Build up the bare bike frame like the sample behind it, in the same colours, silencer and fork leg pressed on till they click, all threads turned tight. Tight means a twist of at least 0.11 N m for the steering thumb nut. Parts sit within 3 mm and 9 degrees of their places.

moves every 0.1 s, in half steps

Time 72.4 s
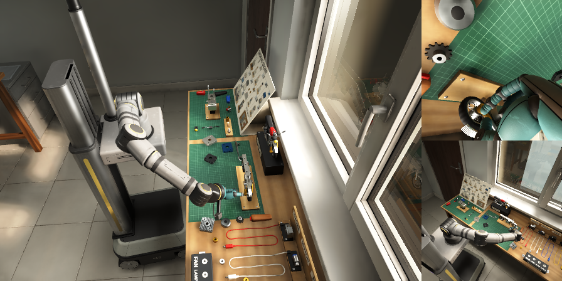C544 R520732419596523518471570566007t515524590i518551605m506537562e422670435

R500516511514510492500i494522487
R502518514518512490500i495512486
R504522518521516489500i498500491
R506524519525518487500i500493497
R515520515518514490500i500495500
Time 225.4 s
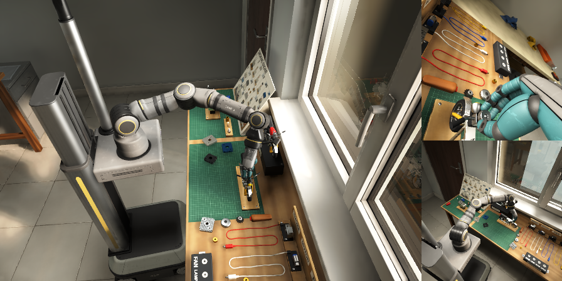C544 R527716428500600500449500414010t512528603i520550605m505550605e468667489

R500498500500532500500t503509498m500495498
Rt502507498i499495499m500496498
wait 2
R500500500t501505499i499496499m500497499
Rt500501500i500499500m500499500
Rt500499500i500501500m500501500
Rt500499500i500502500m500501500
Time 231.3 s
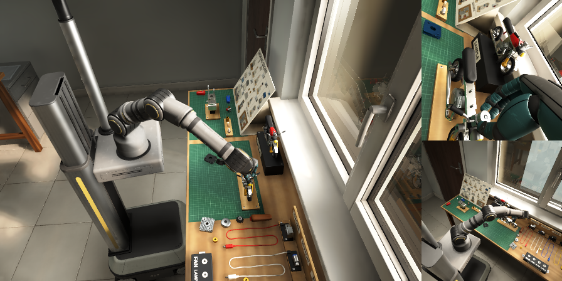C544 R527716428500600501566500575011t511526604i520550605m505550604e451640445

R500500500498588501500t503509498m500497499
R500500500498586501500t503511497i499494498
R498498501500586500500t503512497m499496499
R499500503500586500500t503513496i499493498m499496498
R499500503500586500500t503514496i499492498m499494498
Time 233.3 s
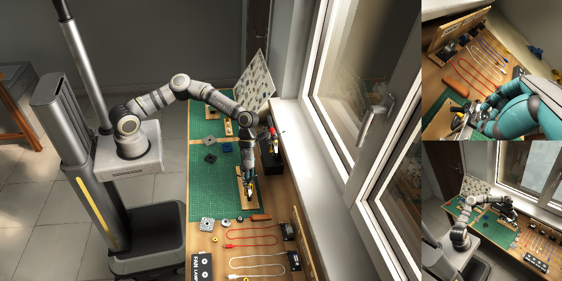C544 R526716428500600500483500402010t512527604i520550606m505549605e464662499

R501500502501584502500m500497498
R501500502501572502500t503509498i498492498m500495498
R501500502500554500500t503511497i498491497
R501500502501532502500
Rt503510497i498492497
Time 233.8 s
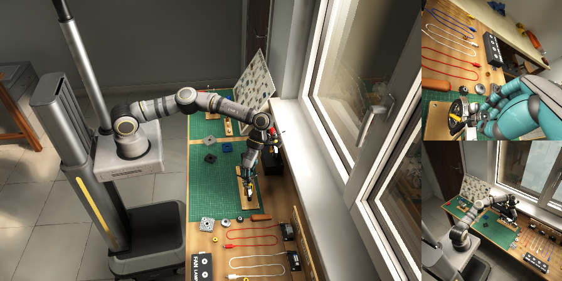C544 R526716428500600500439500421010t512528604i521550606m505549605e469668485

R503500501501504502500t503508498i498493498m500496498
Rt503506498i498494498
Ri499494498m500497498
R500500500t502504499i499496499m500498499
Rt500501500i500499500m500499500
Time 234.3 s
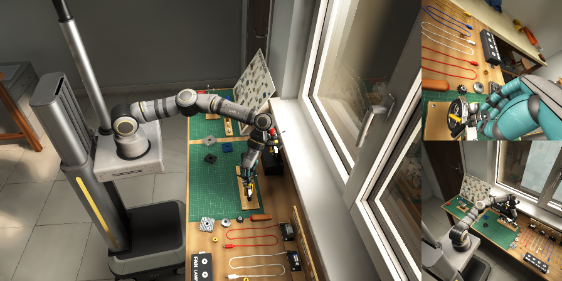C544 R526716428500600500437500423011t512527604i520551606m505550604e470669483

Rt500499500i500501500m500501500
Rt500499500i500501500m500501500
Rt500498500i500502500m500502500
Rt500498500i500502500m500502500
Rt500494500i500508499m500506500
Rt501496500i500506499m500506500
Ri500504499
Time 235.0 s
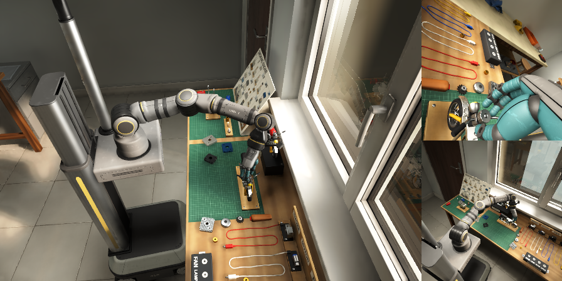C544 R526716428500600500437500422024t512522604i520559605m505557605e470669483

Rt501499500m501502500
R500500500500494500500
R500500500500476500500i500499500
R500498500500450500500e480486568
R500498500500414500500
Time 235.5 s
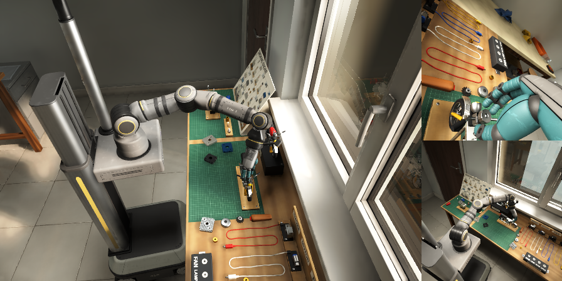C544 R527716428500600500452500412024t512521604i520558605m506558605e469667488

R500498500500386500500
R499498498500370500500
R497498499500366500500
R497494497500364500500
R497492499500366500500
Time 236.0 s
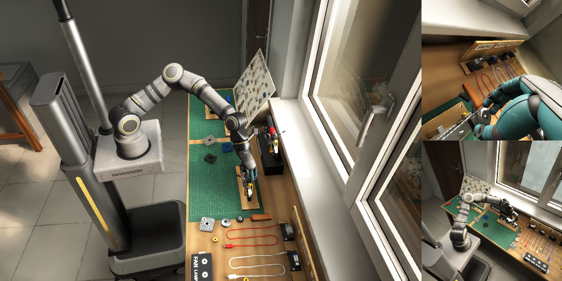C544 R526716428499600502543502410024t512521604i520558605m506558605e458649500

R499492498499372498500
R502492499499380498500
R504490498498384496500e442422329
R504486498498386496500
R503488497500382496500
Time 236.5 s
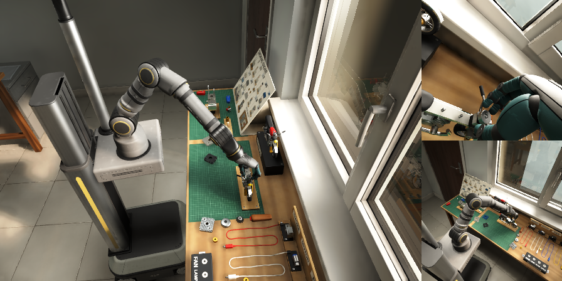C544 R526715428498600500597502476024t512521604i520558605m506558605e445626469

R505490496501376497500
R505494496504368498500
R504498498504364498500
R501502497504362500500
R499508498503364501500
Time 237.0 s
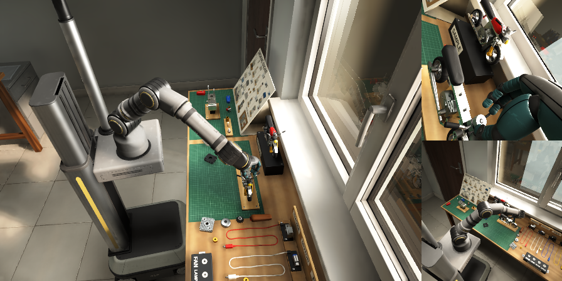C544 R527714428500600499574501567024t512521604i520558605m506558605e448634449

R498512496503372501500
R497512497502394499500
R497510499502422499500
R498506501500456500500
hold
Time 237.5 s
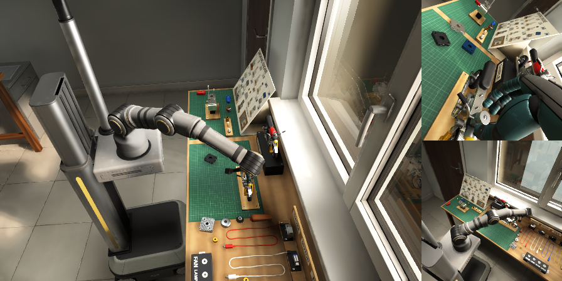C544 R527716428500600500519500598024t512521604i520558605m506558605e459656441

R500500500
hold
hold
Rt500504500i500496500m500496500
Ri500495500
Rm500496500
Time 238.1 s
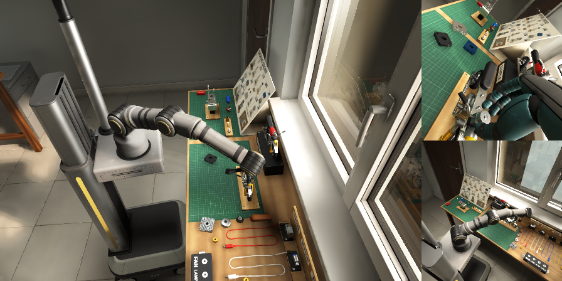C544 R527716428500600500518500598018t512524604i520554605m506555605e459657441

Rt500504500i500495500m500496500
Rm500496500
Rt500501500i499500500m499500500
Rt501505498i499499499m500499499
Rt501507498i499498499
R500500500500506500500t501505498i500498499
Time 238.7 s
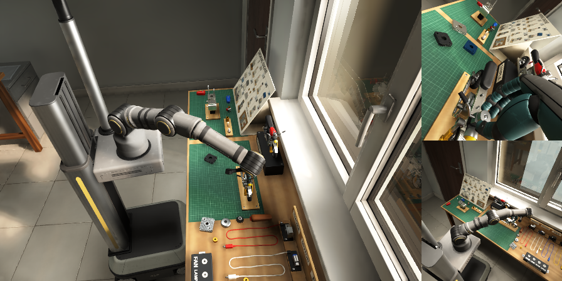C544 R527716428500600500518500598013t513526604i520551605m505552604e459657441

R501498502500518500500t500505499i500497500m500498500
R500498500500538500500
R500498500500560500500t500506499e472428521
R500498500500576500500t501507498i499497499m500498499
R500498500500584500500t502509498i499496498m500498499
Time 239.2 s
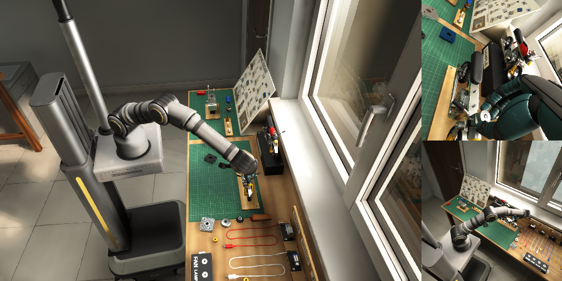C544 R527716428500600500552500585012t512526604i520550605m505550604e455646444

R501498502500586500500t502510497i499495498m500497499
R500498500500588500500t502511497
R500498500500588500500m500497499
R500498500500586500500t503513496i499494498m499496498
R500500500500586500500t503514496
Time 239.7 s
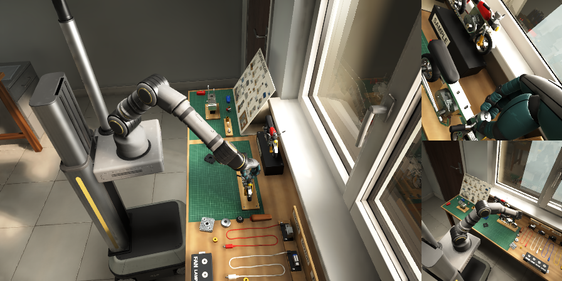C544 R527716428500600501593500536010t512527604i520550605m505550604e447632451

R501498502498586501500t503512496
R501498502498586501500t503513496i498493498
R501500502498586501500
R501500502500586500500
R500502500500588500500t504513496
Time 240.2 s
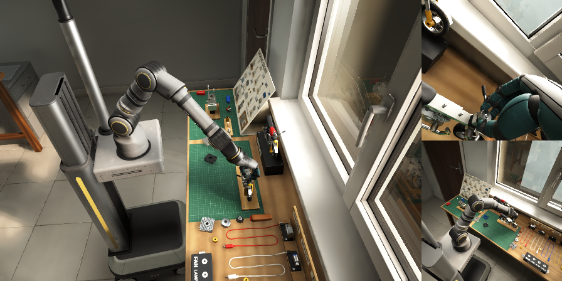C544 R526717428499600501596501473010t512528604i520550605m505550604e444626464

R500502500498588501500
R500500500498588501500e545552648
R503500501496586502500
R503498501496586502500
R503496501496586502500
